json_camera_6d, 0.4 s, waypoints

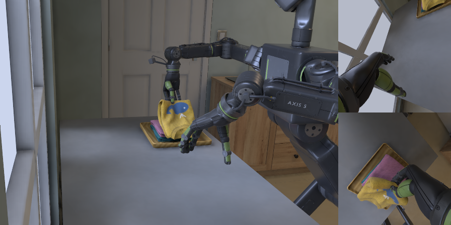R 12 -47 1677, 19 88 -43, -27 47 84, 1, tips 14 40 123, 21 56 126, 4 56 125, -12 51 122, -28 52 109. L 101 107 962, -4 96 28, 77 21 -60, 96, tips 15 12 123, 21 -106 124, 4 -106 125, -13 -106 121, -28 -104 102. Base. Camera 1331, 4 -96 -27
{"right": {"position": [0.012, -0.047, 1.677], "rotation": [-0.945, 0.040, -0.325, -0.269, 0.470, 0.841], "gripper": 0.001, "thumb": [0.014, 0.040, 0.123], "index": [0.021, 0.056, 0.126], "middle": [0.004, 0.056, 0.125], "ring": [-0.012, 0.051, 0.122], "little": [-0.028, 0.052, 0.109]}, "left": {"position": [0.101, 0.107, 0.962], "rotation": [0.639, -0.187, 0.746, 0.768, 0.211, -0.605], "gripper": 0.096, "thumb": [0.015, 0.012, 0.123], "index": [0.021, -0.106, 0.124], "middle": [0.004, -0.106, 0.125], "ring": [-0.013, -0.106, 0.121], "little": [-0.028, -0.104, 0.102]}, "base": [0.000, 0.000, 0.000]}

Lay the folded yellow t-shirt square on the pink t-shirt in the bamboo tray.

{"right": {"position": [-0.001, -0.017, 1.720], "rotation": [-0.943, 0.037, -0.330, -0.261, 0.530, 0.807], "gripper": 0.000, "thumb": [0.017, 0.053, 0.119], "index": [0.020, 0.047, 0.122], "middle": [0.004, 0.052, 0.124], "ring": [-0.012, 0.051, 0.121], "little": [-0.028, 0.052, 0.109]}, "left": {"position": [0.101, 0.107, 0.962], "rotation": [0.639, -0.188, 0.746, 0.768, 0.211, -0.604], "gripper": 0.096, "thumb": [0.015, 0.012, 0.123], "index": [0.021, -0.106, 0.124], "middle": [0.004, -0.107, 0.125], "ring": [-0.013, -0.106, 0.121], "little": [-0.028, -0.104, 0.102]}, "base": [0.000, 0.000, 0.000]}
